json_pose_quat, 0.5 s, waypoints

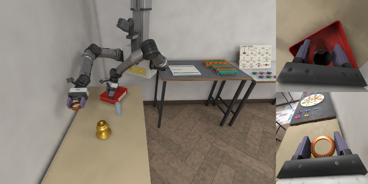R 799 42 221, 81 52 -29, 54 -84 -1, 59. L 454 -34 73, 34 -22 -91, -53 -84 0, 58. Camera 1109 610 679, -72 -41 -56, -50 87 0
{"right": {"position": [0.799, 0.042, 0.221], "rotation": [0.168, -0.772, -0.224, -0.570], "gripper": 0.059}, "left": {"position": [0.454, -0.034, 0.073], "rotation": [0.059, 0.940, -0.272, 0.198], "gripper": 0.058}}

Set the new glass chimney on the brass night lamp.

{"right": {"gripper": 0.046}, "left": {"position": [0.465, -0.017, 0.173], "rotation": [0.058, 0.940, -0.272, 0.196]}}
